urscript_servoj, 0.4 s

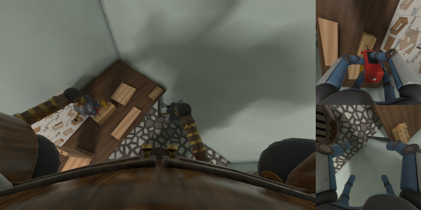R joints -16 -18 -3 118 -1 -79 51, 466 -96 159, 32 12 -94, 81 -55 21, 144, tips 0 -82 179, 82 0 179, 0 82 179, -82 0 179. L joints 93 68 -126 116 43 -70 -23, 450 479 202, 10 10 -99, -48 88 4, 29, tips 0 21 177, 12 -15 171, -25 -27 176, -35 13 180. Torso joints 617. Base. Camera 94 5 1080, 42 1 -91, 2 -100 0
servoj([-0.2759, -0.3224, -0.0594, 2.0571, -0.0093, -1.3815, 0.8913]) # right
rq_move(68) # right
set_thumb([0.000, -0.082, 0.179]) # right
set_index([0.082, 0.000, 0.179]) # right
set_middle([0.000, 0.082, 0.179]) # right
set_ring([-0.082, 0.000, 0.179]) # right
servoj([1.6286, 1.1808, -2.1998, 2.0174, 0.7562, -1.2166, -0.3931]) # left
rq_move(218) # left
set_thumb([0.000, 0.021, 0.177]) # left
set_index([0.012, -0.015, 0.171]) # left
set_middle([-0.025, -0.027, 0.176]) # left
set_ring([-0.035, 0.013, 0.180]) # left
set_torso([0.617])
set_base([0.000, 0.000, 0.0000])

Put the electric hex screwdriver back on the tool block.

rq_move(67) # right
set_thumb([0.000, -0.081, 0.179]) # right
servoj([1.6235, 1.1541, -2.2217, 1.9738, 0.7313, -1.1887, -0.3993]) # left
rq_move(237) # left
set_thumb([0.003, -0.012, 0.153]) # left
set_index([-0.015, -0.002, 0.151]) # left
set_middle([-0.008, 0.020, 0.144]) # left
set_ring([0.022, 0.005, 0.140]) # left
set_base([0.000, 0.000, -0.0005])
